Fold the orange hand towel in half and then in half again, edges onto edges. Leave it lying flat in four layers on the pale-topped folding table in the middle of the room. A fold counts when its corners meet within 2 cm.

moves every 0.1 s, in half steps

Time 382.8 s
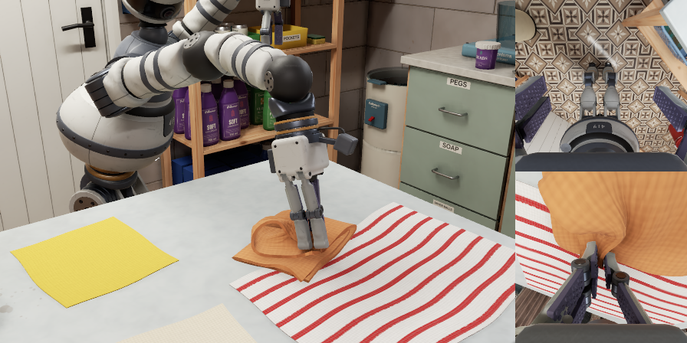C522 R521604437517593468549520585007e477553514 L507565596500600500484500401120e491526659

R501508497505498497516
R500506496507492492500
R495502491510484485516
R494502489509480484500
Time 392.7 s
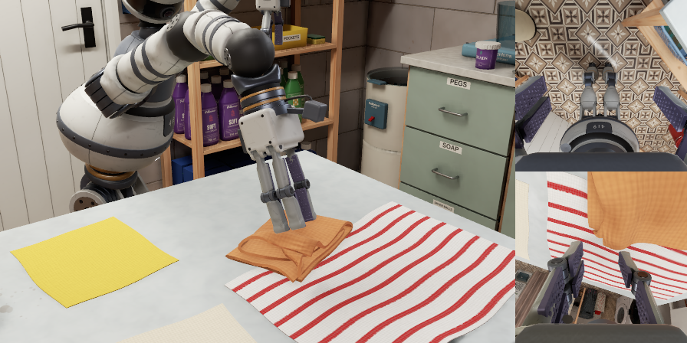C522 R514591430531589466552514584044e471544513 L507565596500600500484500401120e491526659

R486498483518494474500
R487500484515496478500
R492500490508498486500
hold
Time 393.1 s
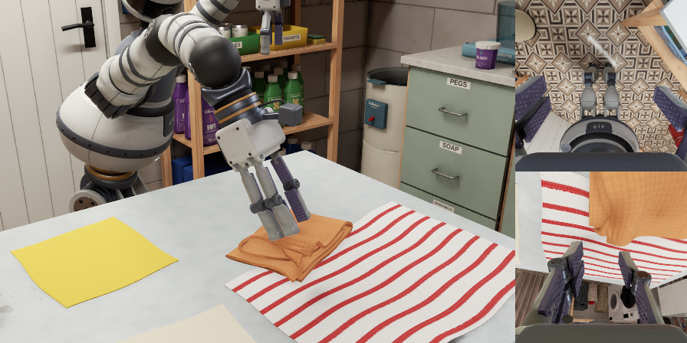C522 R512591427543586475551500586044e463544505 L507565596500600500484500401120e491526659

R500500500
hold
R499500498498496501522
R493500504492482507500
R488500511485466510500
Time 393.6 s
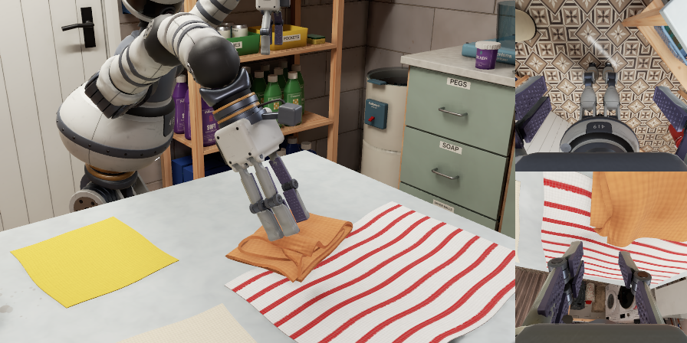C522 R511591427543587475546503589044e463544505 L507565596500600500484500401120e491526659

R485500515478454514500
R483500514476448518500
R483498514477446517500
R480498513477446517500
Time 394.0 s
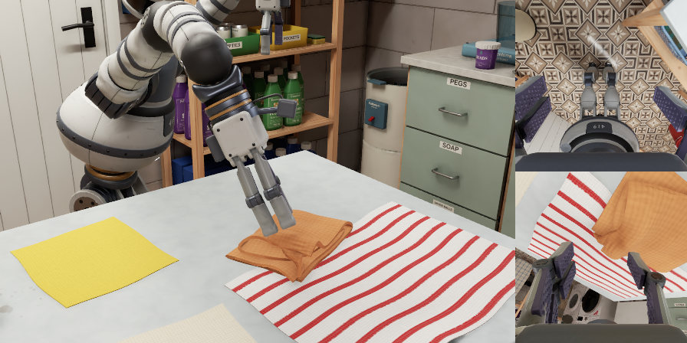C522 R508591431542587476509522597066e461538508 L507565596500600500484500401120e491526659

R480500513477446517500
R481500515477444517500
R481500515476444515500
R481502515476444515500e496484514
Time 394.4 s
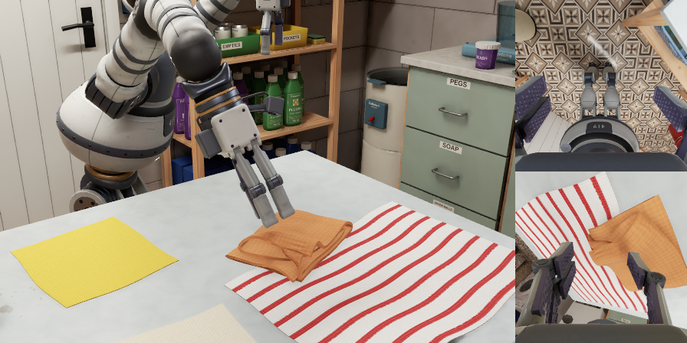C522 R504591433541588477472536589066e457533510 L507565596500600500484500401120e491526659

R482512517477444517500e511492517
R483522514477444517500e517498518
R483530514478446514500e520502516
R481536515480450513500e517502514
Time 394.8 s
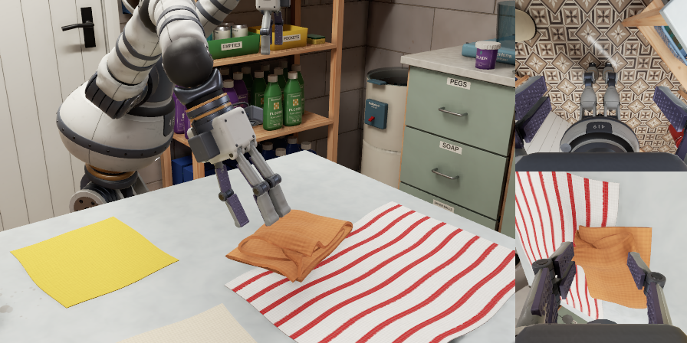C522 R500594437540589479435544562066e460532514 L507565596500600500484500401120e491526659

R487536509485462510500e507502505
R493530504492478507500
R496520502497490504500
hold
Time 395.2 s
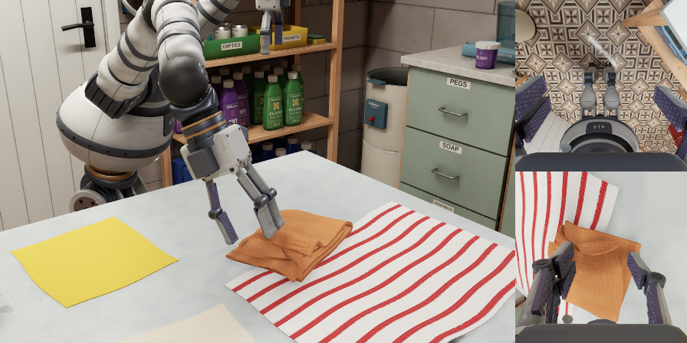C522 R498601438539590480420544540066e461533514 L507565596500600500484500401120e491526659

hold
hold
hold
R502508495
R502514492500502500500
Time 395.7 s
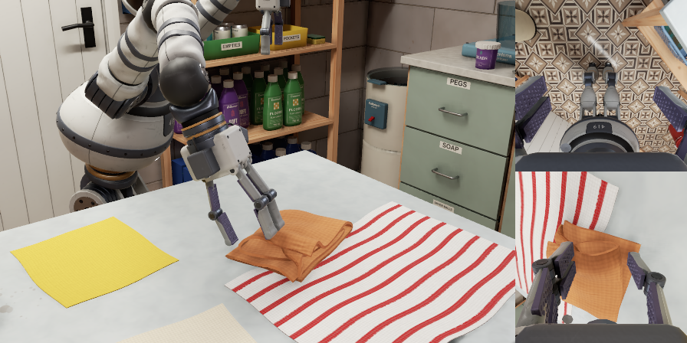C522 R498602438539590480419544540066e461533513 L507565596500600500484500401120e491526659

R505512493
R508504493499500498494
R511502494
R513500495499500498488
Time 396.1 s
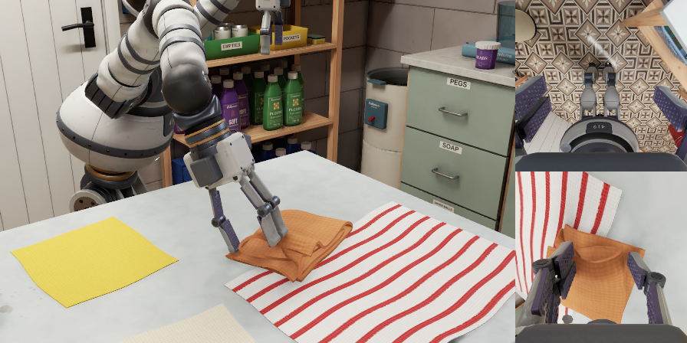C522 R499604437539590480420544540064e462535512 L507565596500600500484500401120e491526659

R508498498495500487500e494492506
R498494501488500475490e479472512
R492492502485500469500e467464511
R493492504484500467495e461468503
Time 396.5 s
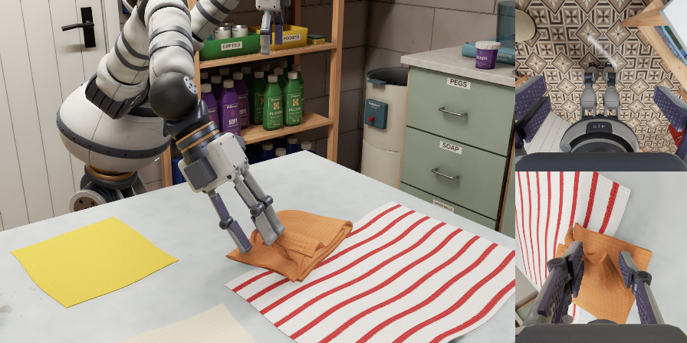C522 R500602437553581474428559537045e458531513 L507565596500600500484500401120e491526659

R493500504485500469497e462478498
R495502503486500471500e469486494
R496500502486500471500e480494493
R496502502486500474500e491502491
